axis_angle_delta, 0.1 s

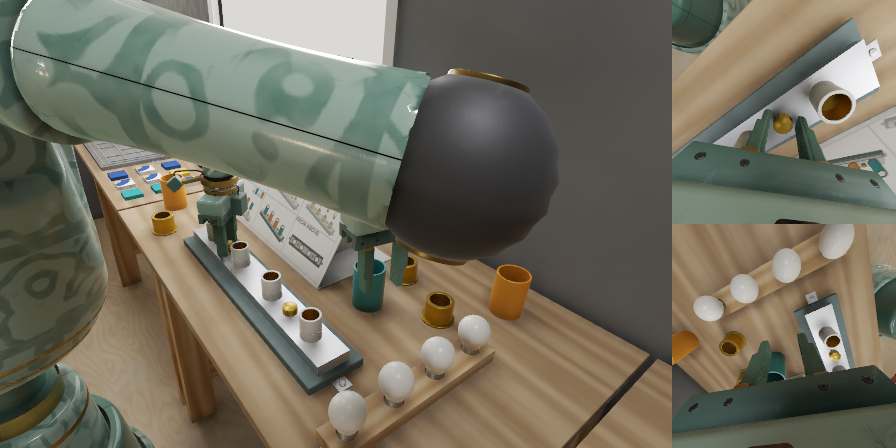R 374 -368 948, 1 -1 -100, -89 46 -1, 38. L 402 7 846, 0 0 -100, 90 44 0, 34. Base. Camera -55 -611 1298, 70 53 -48, 61 -79 2

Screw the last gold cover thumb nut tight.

right position: 0.0 0.0 0.0
left position: 0.0 -0.1 0.0; rotation: 0.00 0.00 1.00 24.8; gripper: 3.4
base: 0.0 0.0 0.0
